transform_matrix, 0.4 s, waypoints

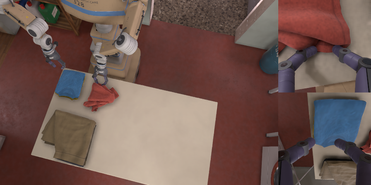R 445 -140 181, 21 0 -98, 0 100 0, 33, tips 0 -25 146, 0 25 146. L 444 97 17, 54 -7 -84, -13 -99 0, 26, tips 0 22 146, 0 -21 147. Base. Camera 791 455 1263, -27 -6 -96, -24 97 0
right matrix: -0.979 -0.001 0.205 0.445 -0.001 1.000 0.003 -0.140 -0.205 0.003 -0.979 0.181; gripper: 0.033; thumb: 0.000 -0.025 0.146; index: 0.000 0.025 0.146
left matrix: 0.832 -0.126 0.540 0.444 -0.107 -0.992 -0.067 0.097 0.544 -0.002 -0.839 0.017; gripper: 0.026; thumb: 0.000 0.022 0.146; index: 0.000 -0.021 0.147
base: 0.000 0.000 0.000

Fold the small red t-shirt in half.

right matrix: -0.979 -0.001 0.205 0.446 0.000 1.000 0.004 -0.140 -0.205 0.004 -0.979 0.181; thumb: 0.000 -0.025 0.147
left matrix: 0.832 -0.125 0.540 0.444 -0.106 -0.992 -0.067 0.097 0.544 -0.002 -0.839 0.015; gripper: 0.017; thumb: 0.000 0.017 0.146; index: 0.000 -0.016 0.147
